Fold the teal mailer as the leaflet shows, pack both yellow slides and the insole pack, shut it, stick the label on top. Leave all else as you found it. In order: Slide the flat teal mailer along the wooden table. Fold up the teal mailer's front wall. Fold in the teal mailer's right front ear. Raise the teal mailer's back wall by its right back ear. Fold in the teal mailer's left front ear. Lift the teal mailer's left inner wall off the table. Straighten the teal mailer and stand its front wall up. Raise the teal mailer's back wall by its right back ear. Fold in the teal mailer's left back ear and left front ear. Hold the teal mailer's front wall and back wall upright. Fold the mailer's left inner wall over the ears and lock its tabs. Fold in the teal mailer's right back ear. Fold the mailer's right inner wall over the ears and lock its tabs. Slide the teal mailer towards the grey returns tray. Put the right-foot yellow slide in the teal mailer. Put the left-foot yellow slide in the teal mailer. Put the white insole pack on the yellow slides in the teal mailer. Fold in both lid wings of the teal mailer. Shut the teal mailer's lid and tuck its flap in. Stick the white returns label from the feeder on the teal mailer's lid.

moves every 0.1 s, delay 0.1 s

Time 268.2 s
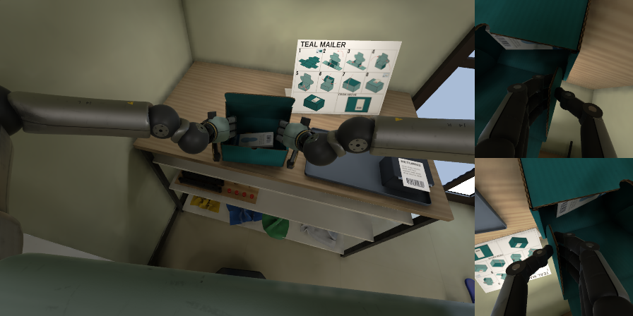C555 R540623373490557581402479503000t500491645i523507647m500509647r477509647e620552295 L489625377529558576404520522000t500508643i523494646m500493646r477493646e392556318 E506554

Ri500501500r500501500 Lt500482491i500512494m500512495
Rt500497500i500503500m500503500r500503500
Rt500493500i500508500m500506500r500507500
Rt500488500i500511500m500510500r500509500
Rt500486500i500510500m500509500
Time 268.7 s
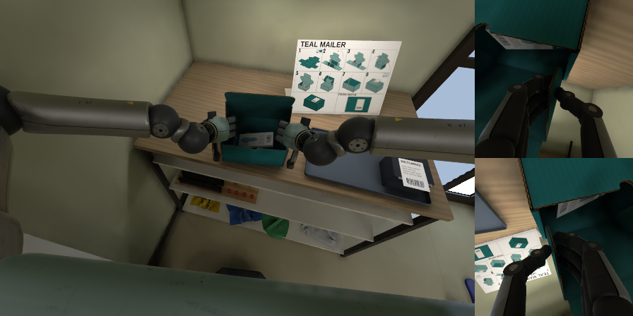C555 R541623373490557581402479503008t500486645i523512647m500512647r477514647e620552295 L489625377529558576404520522000t500508643i523494646m500494646r477493646e392556318 E506554

Rt500488500
Rt500496500
Rt500501500
Lm500512494r500516491
R500498498r500501499
R501495493
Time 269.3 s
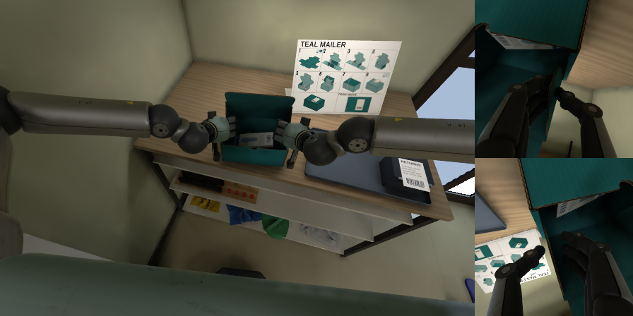C555 R540623373490557581402479503025t500477645i523520647m500520647r477520647e620553295 L489625377529558576404520522000t500508643i523494646m500494646r477493646e392556317 E506554

R502490486t500501500
R504484478500500499500e506491494
R508481474499499499500t500499500i500502500m500502500r500502500
R515486484496492499500t500495500i500506500m500506500r500505500
